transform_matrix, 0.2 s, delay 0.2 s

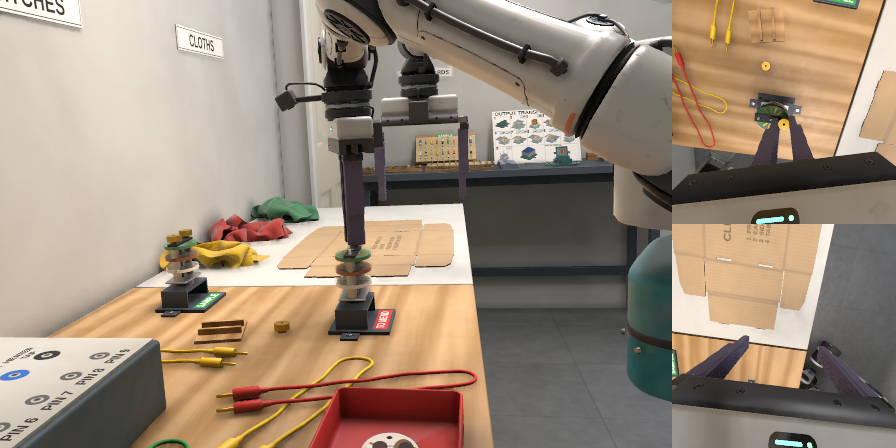R 528 -243 152, 0 0 -100, -91 -40 0, 128. L 509 12 124, 0 0 -100, 66 -75 0, 19. Base. Camera 15 770 294, 56 -81 -17, -83 -56 -6
right matrix: 0.405 -0.914 0.005 0.528 -0.914 -0.405 0.001 -0.243 0.001 -0.005 -1.000 0.152; gripper: 0.128
left matrix: 0.752 0.659 -0.004 0.509 0.659 -0.752 0.000 0.012 -0.003 -0.003 -1.000 0.124; gripper: 0.019
base: 0.000 0.000 0.000

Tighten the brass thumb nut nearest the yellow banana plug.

right matrix: 0.405 -0.914 0.005 0.528 -0.914 -0.405 0.001 -0.243 0.001 -0.004 -1.000 0.152
left matrix: 0.971 -0.239 -0.002 0.509 -0.239 -0.971 0.003 0.012 -0.003 -0.003 -1.000 0.124; gripper: 0.000
